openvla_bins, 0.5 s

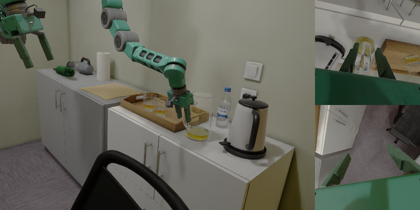R -378 -145 790, 26 91 33, -15 38 -91, 104. L 118 64 1083, 20 84 50, -61 -29 73, 44. Base. Camera 499, 7 -95 -31

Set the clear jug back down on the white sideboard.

128 128 128 128 128 128 255 126 117 121 128 128 128 108 128 128 128
